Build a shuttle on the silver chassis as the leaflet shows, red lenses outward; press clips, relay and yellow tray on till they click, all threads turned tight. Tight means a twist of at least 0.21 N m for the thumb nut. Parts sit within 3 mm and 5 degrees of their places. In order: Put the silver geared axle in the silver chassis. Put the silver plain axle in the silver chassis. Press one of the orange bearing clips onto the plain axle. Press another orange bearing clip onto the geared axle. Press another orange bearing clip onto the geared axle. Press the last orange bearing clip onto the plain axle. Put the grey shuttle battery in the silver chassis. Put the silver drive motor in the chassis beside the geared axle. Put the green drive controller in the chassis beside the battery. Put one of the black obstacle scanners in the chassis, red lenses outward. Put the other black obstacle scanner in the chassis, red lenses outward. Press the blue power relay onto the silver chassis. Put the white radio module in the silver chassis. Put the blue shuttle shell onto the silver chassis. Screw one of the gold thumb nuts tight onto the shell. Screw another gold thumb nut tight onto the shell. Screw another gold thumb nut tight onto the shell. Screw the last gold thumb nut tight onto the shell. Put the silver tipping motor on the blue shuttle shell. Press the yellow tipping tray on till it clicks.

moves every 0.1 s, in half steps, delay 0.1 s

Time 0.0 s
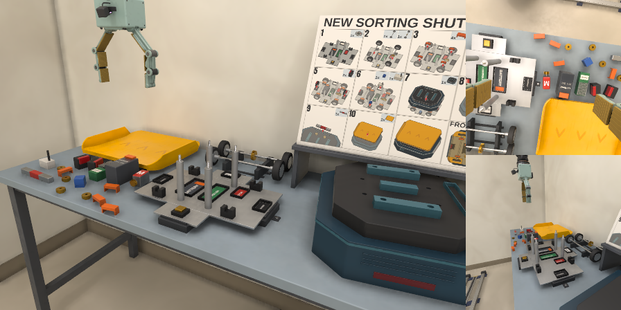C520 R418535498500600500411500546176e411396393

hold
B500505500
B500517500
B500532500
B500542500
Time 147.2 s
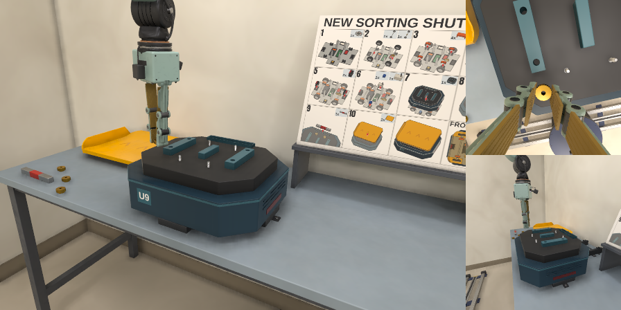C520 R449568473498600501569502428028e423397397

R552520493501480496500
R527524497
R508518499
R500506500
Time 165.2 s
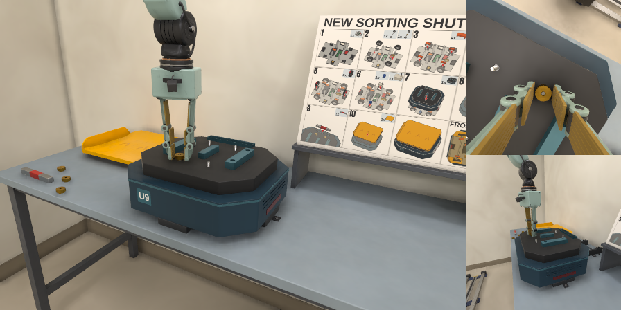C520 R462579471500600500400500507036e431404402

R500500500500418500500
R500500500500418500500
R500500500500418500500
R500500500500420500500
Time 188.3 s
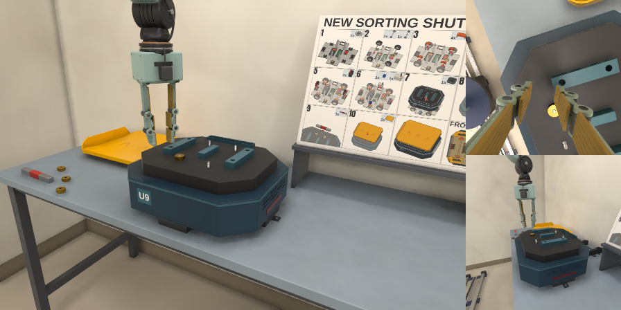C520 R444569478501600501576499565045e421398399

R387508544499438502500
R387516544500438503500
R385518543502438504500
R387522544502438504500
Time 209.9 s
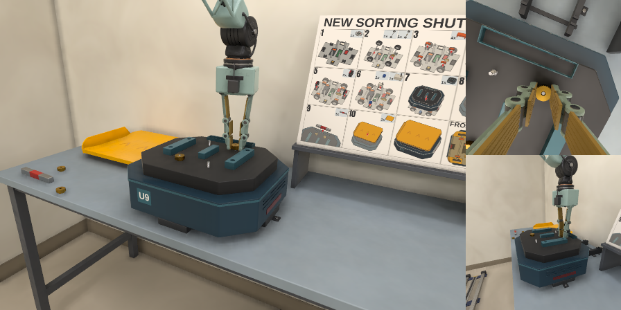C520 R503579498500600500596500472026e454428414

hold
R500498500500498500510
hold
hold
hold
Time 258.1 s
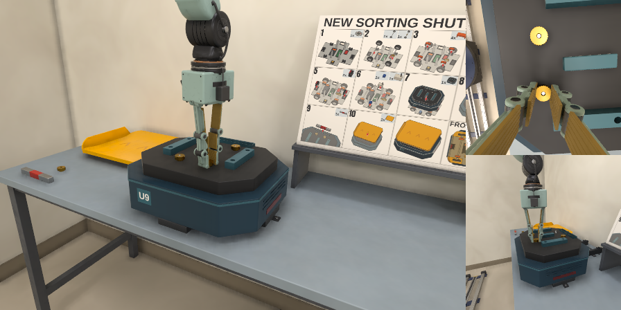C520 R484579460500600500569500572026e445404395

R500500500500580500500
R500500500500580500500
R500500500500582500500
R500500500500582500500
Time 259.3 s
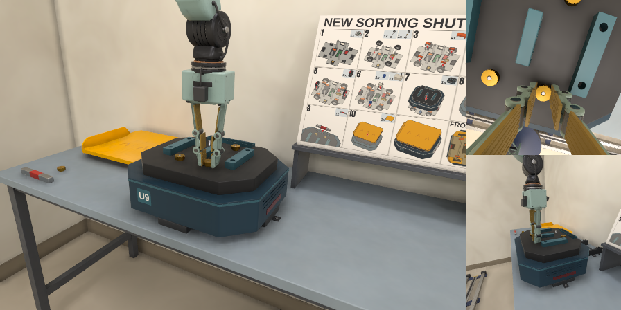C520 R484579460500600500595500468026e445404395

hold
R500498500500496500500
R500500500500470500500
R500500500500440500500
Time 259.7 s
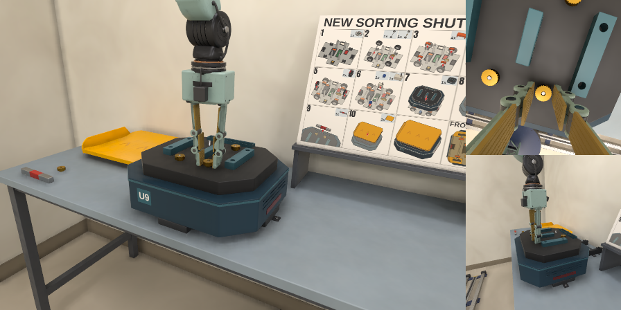C520 R484579460500600500595500469036e445404395

R500500500500422500500
R500500500500418500500
R500500500500418500500
R500500500500418500500
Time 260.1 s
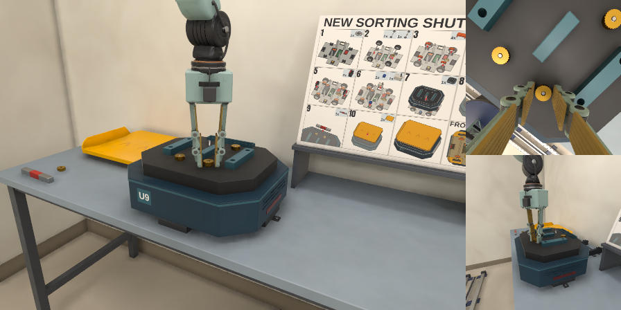C520 R484579460500600500598500519036e445404395

R500500500500420500500
R500500500500420500500
R500500500500418500500
R500500500500418500500
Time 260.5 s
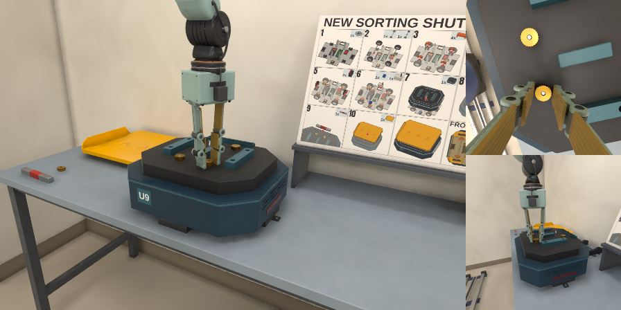C520 R484579460500600500570500571036e445404395

R500500500500420500500
R500500500500420500500
R500500500500420500500
R500500500500420500500
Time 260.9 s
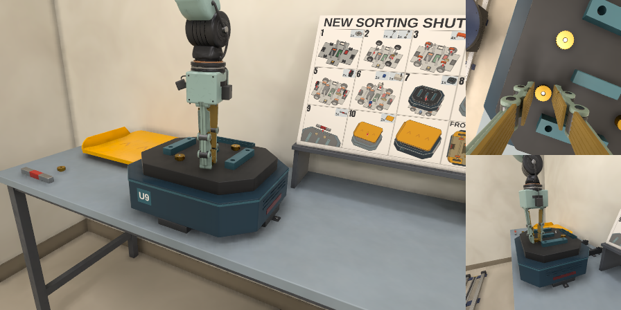C520 R484579460500600500517500599036e445404395

R500500500500418500500
R500500500500418500500
R500500500500418500500
R500500500500420500500
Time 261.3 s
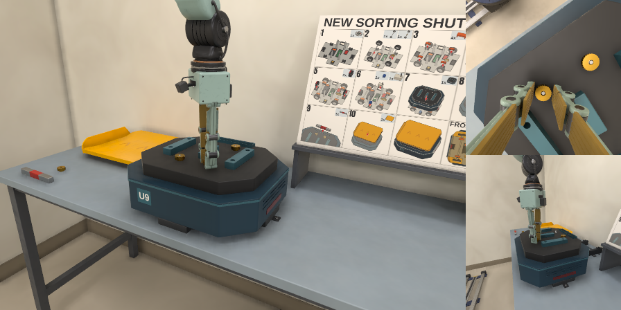C520 R484579460500600500458500591036e445404395

R500500497500420500500
R500500500500418500500
R500500500500418500500
R500500500500420500500
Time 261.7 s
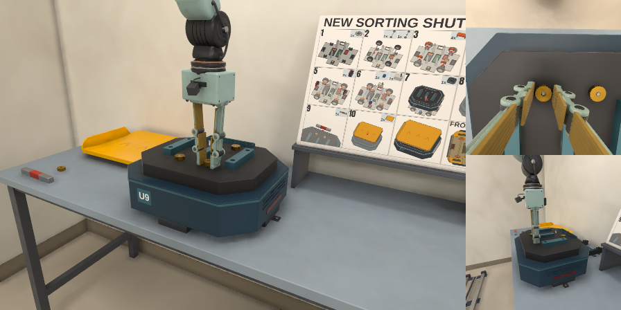C520 R484579460500600500414500550036e445404395

R500500500500420500500
R500500500500420500500
R500500500500420500500
R500500500500418500500
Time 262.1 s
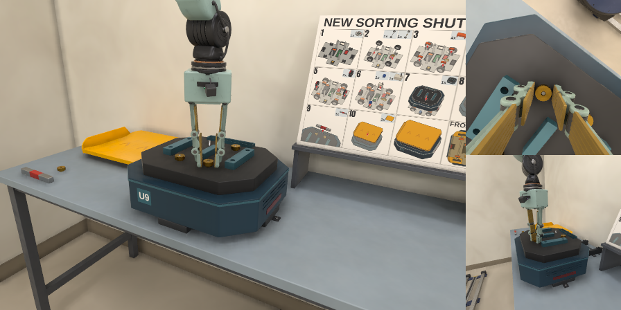C520 R484579460500600500400500493036e445404395

R500500500500418500500
R500500500500418500500
R500500500501420498500
R500500500501420498500
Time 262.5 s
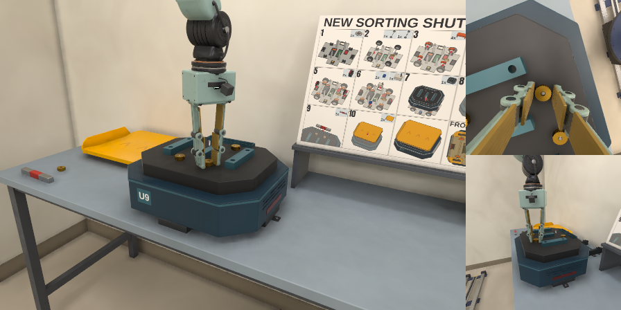C520 R484579460499600500423500437036e445404395

R500500500500420500500
R500500500500418500500
R500500500500418500500
R500500500500420500500
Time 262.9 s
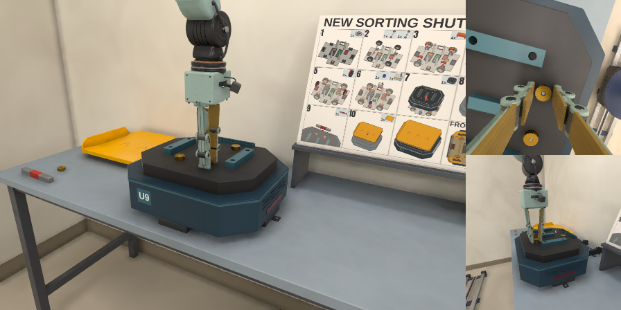C520 R484579460500600500472500404036e445404395

R500500500500420500500
R500500500500420500500
R500500500500438500477
R500500500500468500500
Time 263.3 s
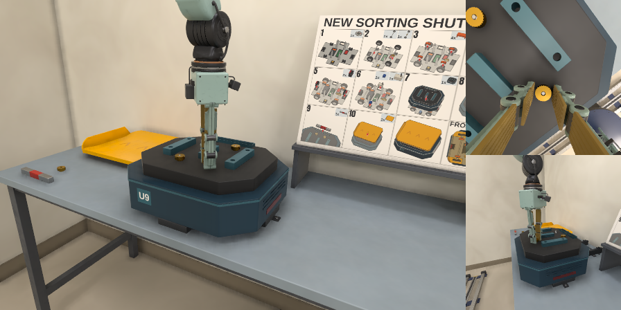C520 R484579460500600500531500405036e445404395

hold
hold
hold
hold
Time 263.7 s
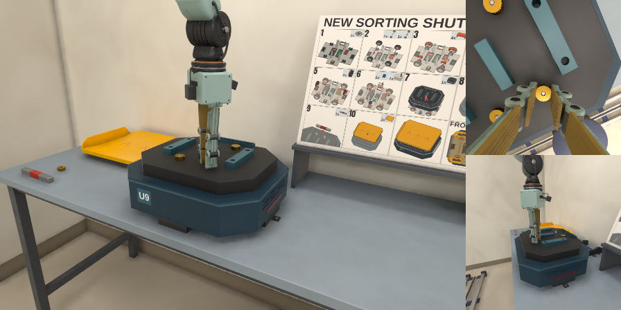C520 R484579460500600500544500410026e445404395

R500498500500518500500
R500500500500550500500
R500500500500574500500
R500500500500582500500
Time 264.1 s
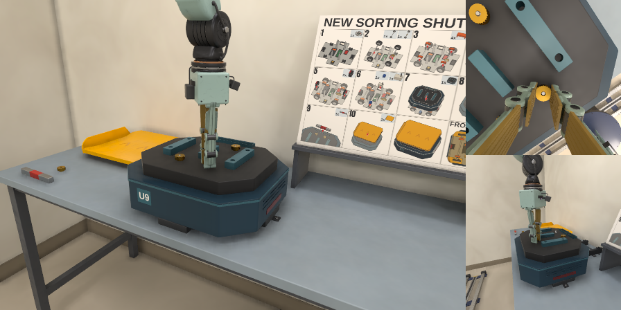C520 R484579460500600500522500402026e445404395

R500500500500582500500
R500500500500580500500
R500500500500580500500
R500500500500582500500
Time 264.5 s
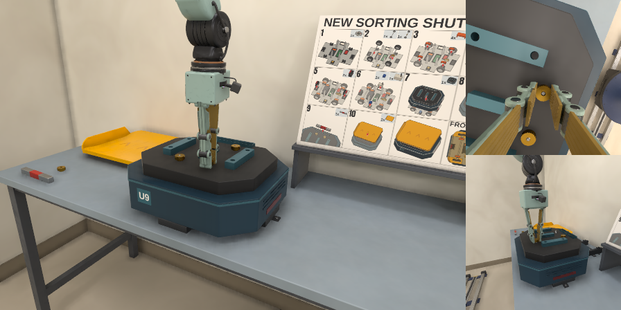C520 R484579460500600500462500407026e445404395

R500500500500582500500
R500500500500582500500
R500500500500582500500
R500500500500580500500
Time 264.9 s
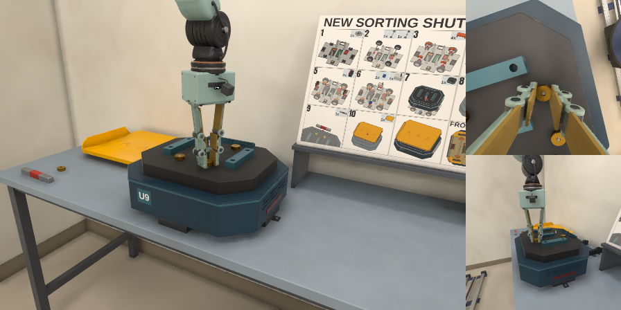C520 R484579460500600500416500446026e445404395

R500500500500580500500
R500500500500580500500
R500500500500582500500
R500500500500582500500
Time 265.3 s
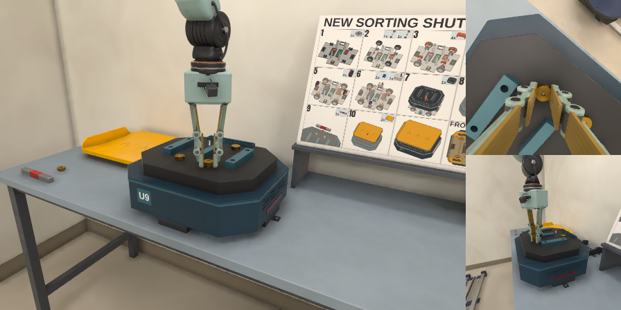C520 R484579460500600500400500503026e445404395

R500500500500582500500
R500500500500580500500
R500500500500580500500
R500500500500580500500
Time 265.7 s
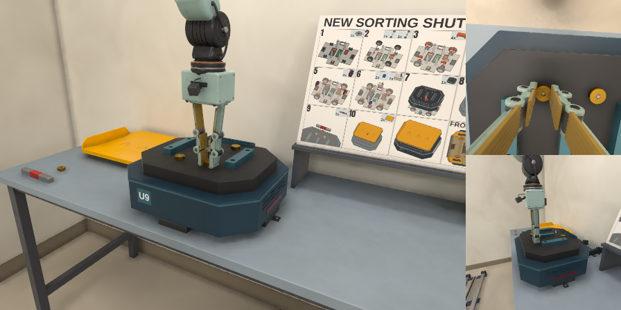C520 R484579460500600500419500559026e445404395

R500500500500582500500
R500500500500582500500
R500500500500582500500
R500500500500580500500
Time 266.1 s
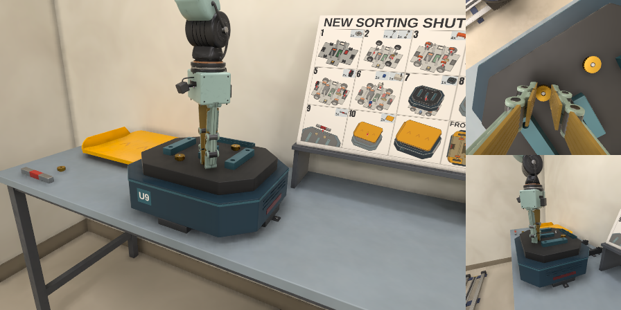C520 R484579460500600500467500594026e445404395

R500500500500580500500
R500500500500582500500
R500500500500582500500
R500500500500582500500
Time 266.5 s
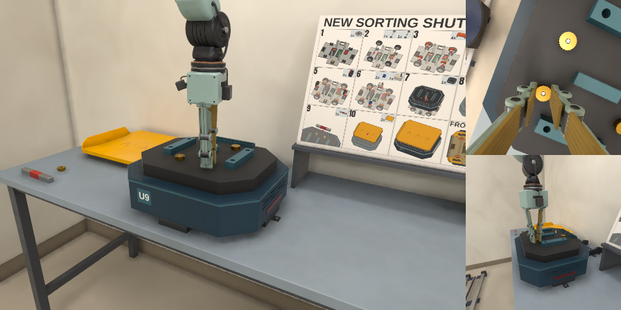C520 R484579460500600500527500596026e445404395

R500498500500580500500
R500498500500580500500
R500500500500580500500
R500500500500582500500
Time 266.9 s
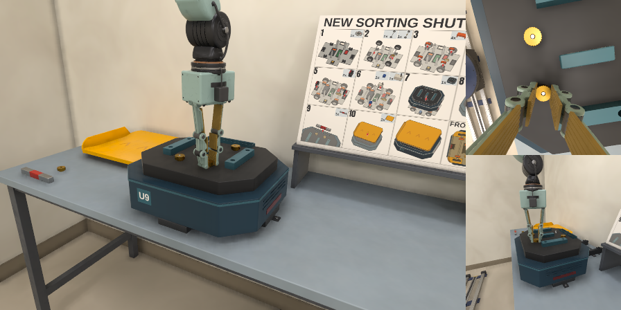C520 R484579460500600500576500565026e445404395

R500500500500582500500
R500500500500582500500
R500500500500580500500
R500500500500582500500
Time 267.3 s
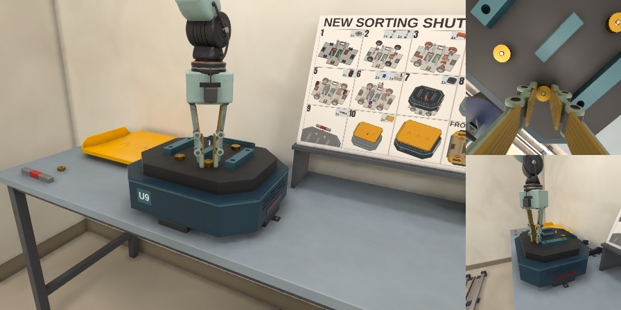C520 R484579460500600500600500509026e445404395

R500500500500574500500
R500500500500544500500
R500498500500514500500
hold
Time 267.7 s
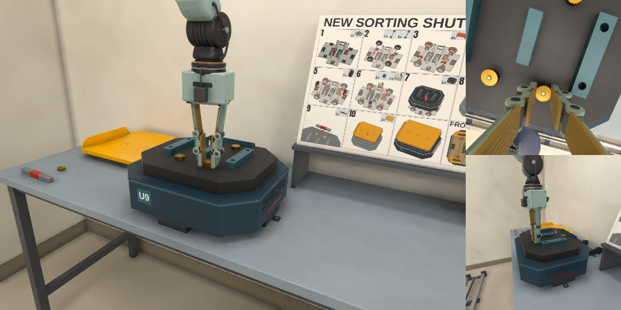C520 R484579460500600500595500468026e445404395

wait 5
R500498500500500500510
hold
hold
hold
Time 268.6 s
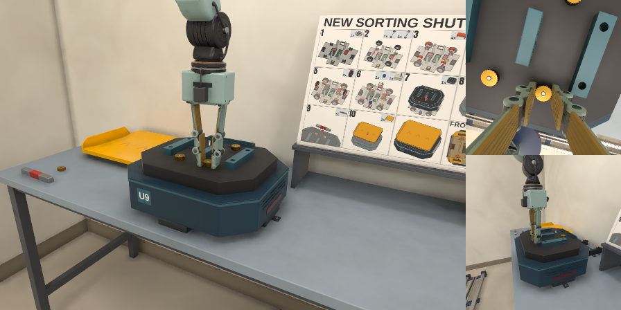C520 R484579460500600500595500467036e445404395

R500500500500492500500
R500500500500462500500
R500500500500434500500
R500500500500420500500
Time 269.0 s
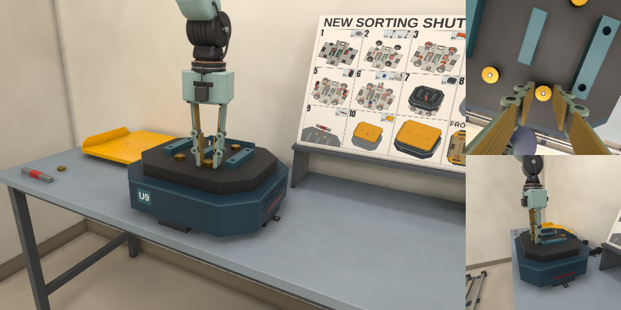C520 R484579460500600500598500479036e445404395

R500500500500418500500
R500500500500418500500
R500500500500418500500
R500500500500418500500
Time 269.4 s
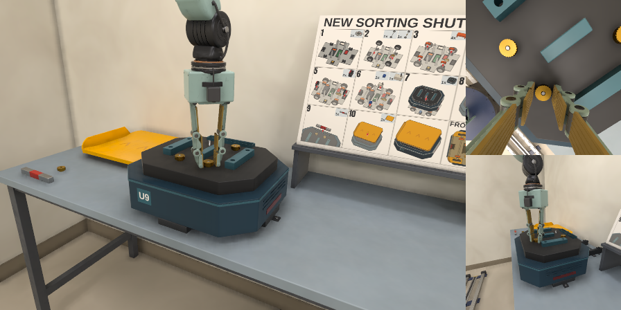C520 R484579460500600500593500538036e445404395

R500500500500416500500
R500500500500418500500
R500500500500418500500
R500500500500418500500
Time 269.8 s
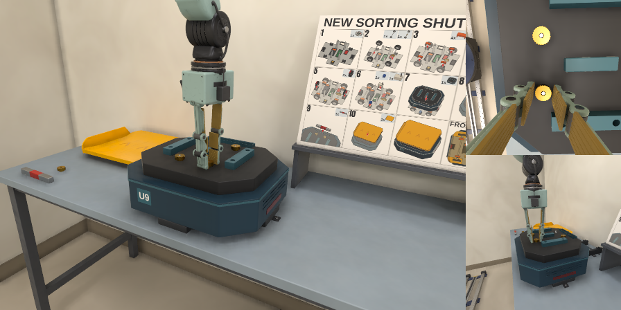C520 R484579460500600500554500584036e445404395

R500500500500418500500
R498500499500418500500
R498500499500418500500
R500500500500418500500
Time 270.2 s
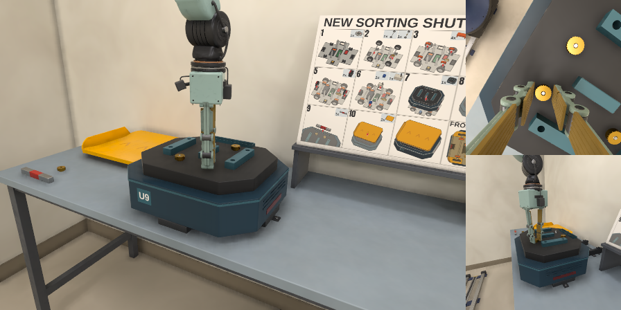C520 R484579460500600500496500600036e445404395

R500500500500418500500
R500500500500418500500
R500500500500418500500
R500500500500418500500
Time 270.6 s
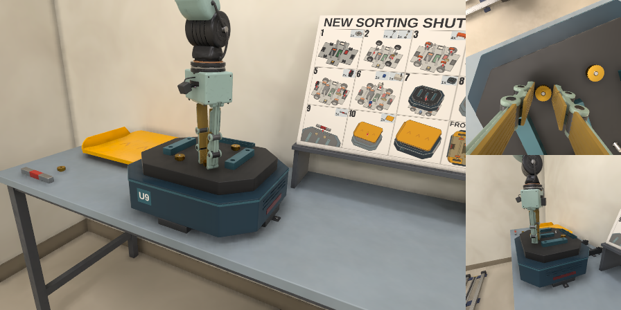C520 R484579460500600500439500579036e445404395

R500500500500418500500
R500500500500418500500
R500500500500418500500
R500500500500418500500
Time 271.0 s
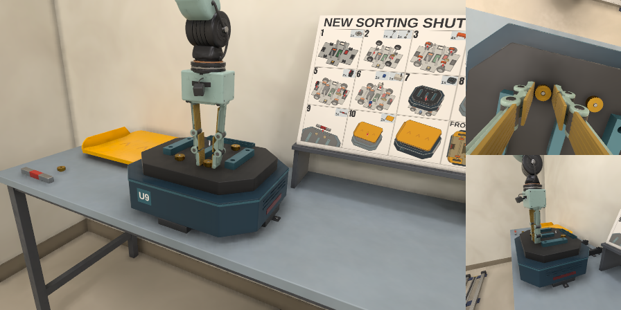C520 R484579460500600500405500530036e445404395

R500500500500418500500
R500500500500418500500
R500500500500418500500
R500500500500418500500
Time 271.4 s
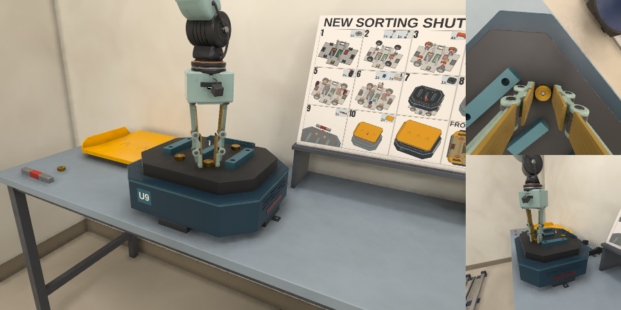C520 R484579460500600500405500470036e445404395

R500500500500418500500
R500500500501418498500
R500500500501418498500
R500500500500430500477
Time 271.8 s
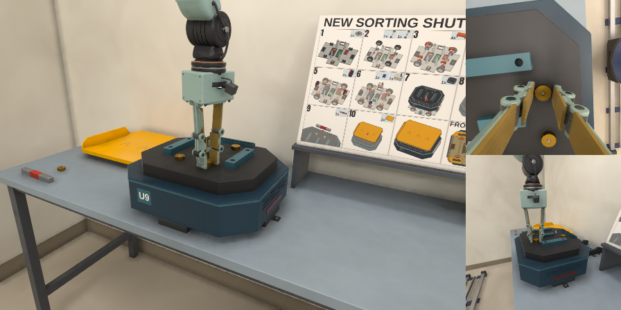C520 R484579460500600500439500421036e445404395

R500500500500462500500
hold
hold
hold
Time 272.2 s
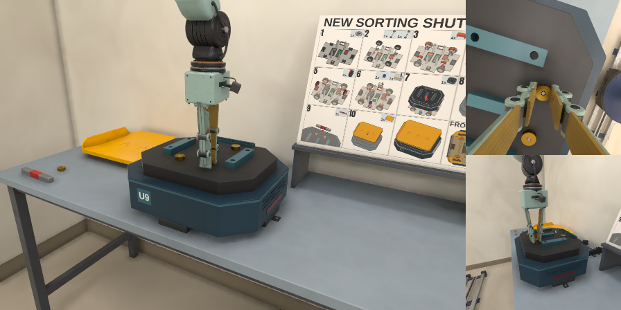C520 R484579460500600501468501405026e445404395

hold
R500500500500514500500
R500500500500544500500
R500500500500570500500
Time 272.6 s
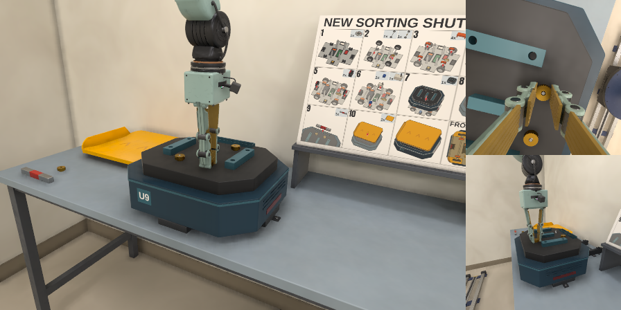C520 R484579460500600500460500408026e445404395

R500500500500582500500
R500500500500582500500
R500500500500582500500
R500500500499582502500
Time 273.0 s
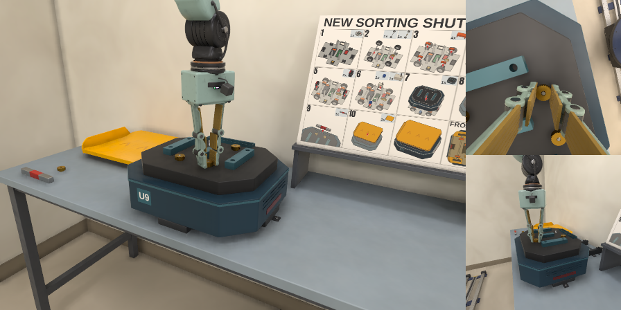C520 R484579460500600500416501446026e444404395

R500500500500582500500
R501500498500582500500
R500500500500582500500
R500500500500584500500
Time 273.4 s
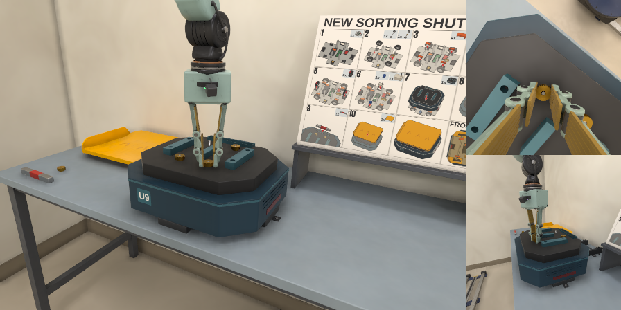C520 R484579460500600500400500504026e445404395

R500500500502582501500
R501500498502582501500
R500500500500582500500
R500500500500582500500
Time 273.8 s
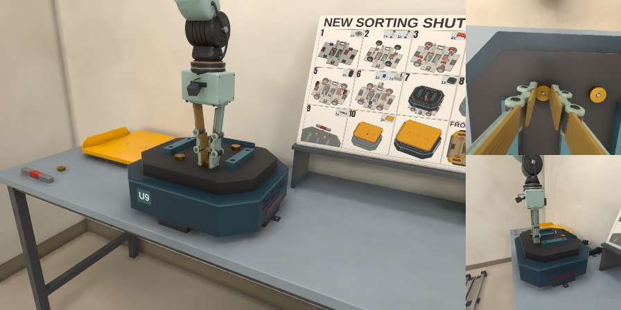C520 R484579460500600500421500561026e445404395

R498500499500582500500
R500500500500582500500
R500500500502582501500
R500500500502582501500
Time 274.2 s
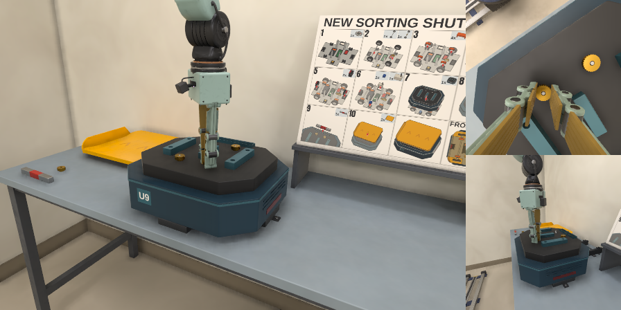C520 R484579460500600500470500595026e445404395

R500500500502582501500
R500500500502582501500
R500500500502584501500
R500500500502582501500
